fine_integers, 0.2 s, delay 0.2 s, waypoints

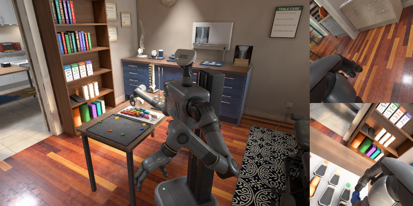R 250 -738 64, 3 -4 -100, 46 -88 5, 7, tips 16 30 124, 25 61 125, 6 45 63, -13 42 57. L 421 455 259, 0 0 -100, -100 0 0, 96, tips 17 13 122, 29 -106 123, 6 -107 125, -18 -107 121. Base. Camera 586 1006 833, -28 -87 -39, -95 31 -1
25043,-73834,6373,30085,7421,334,692,1589,2964,12358,2479,6138,12500,560,4475,6334,-1349,4218,5678,42145,45468,25877,-22242,22177,-6,9600,1687,1266,12195,2906,-10600,12348,560,-10692,12459,-1799,-10702,12099,0,0,0

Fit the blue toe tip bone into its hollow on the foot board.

22483,-75065,4656,30545,5243,205,0,1780,3903,12133,2379,5123,12171,560,4477,6325,-1339,4222,5669,42210,45441,25870,-22216,22217,0,9600,1685,1263,12196,2906,-10597,12349,560,-10689,12459,-1799,-10703,12099,-32,-3,1
